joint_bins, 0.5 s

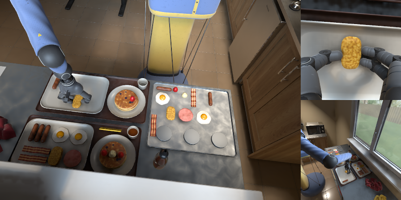R joints 96 71 -124 107 -63 -7 -141, 597 -564 16, -1 -2 -100, -8 -100 2, 41, tips 0 -31 162, 15 33 164, -15 33 164. Torso joints 753. Base. Camera 1116 -227 938, -51 6 -86, -1 100 7

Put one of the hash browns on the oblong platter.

133 132 134 132 118 130 129 107 128 122 130 128 131 130 128 131 129 127 128 128 128
